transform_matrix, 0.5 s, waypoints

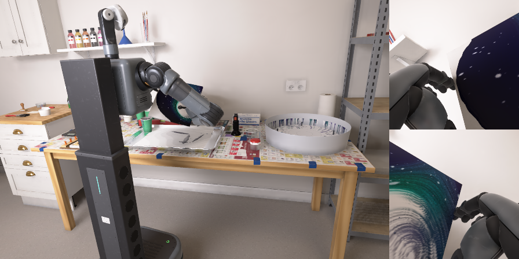R 615 -171 231, 76 31 -58, 65 -20 74, 96, tips 17 -11 121, 28 97 126, 6 107 125, -18 107 121. L 585 150 298, 77 7 -64, -64 -1 -77, 96, tips 15 11 121, 28 -98 126, 6 -107 125, -18 -107 121. Base. Camera -865 -798 603, 87 39 -31, 39 -92 -6
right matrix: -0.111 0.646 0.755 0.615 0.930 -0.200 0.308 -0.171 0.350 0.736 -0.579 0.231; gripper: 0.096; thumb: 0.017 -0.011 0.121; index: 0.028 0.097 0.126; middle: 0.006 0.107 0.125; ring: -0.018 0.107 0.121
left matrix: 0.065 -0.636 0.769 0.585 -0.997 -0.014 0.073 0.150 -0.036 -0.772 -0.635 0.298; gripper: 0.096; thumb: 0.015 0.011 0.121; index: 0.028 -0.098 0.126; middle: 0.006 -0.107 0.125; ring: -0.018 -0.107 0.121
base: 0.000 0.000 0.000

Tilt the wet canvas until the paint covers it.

right matrix: -0.038 0.829 0.558 0.595 0.947 -0.149 0.285 -0.167 0.319 0.539 -0.779 0.243; gripper: 0.082; thumb: 0.033 -0.009 0.122; index: 0.028 0.091 0.126
left matrix: 0.061 -0.827 0.559 0.581 -0.997 -0.074 0.000 0.134 0.041 -0.558 -0.829 0.287; gripper: 0.094; thumb: 0.033 0.008 0.122; index: 0.028 -0.095 0.126
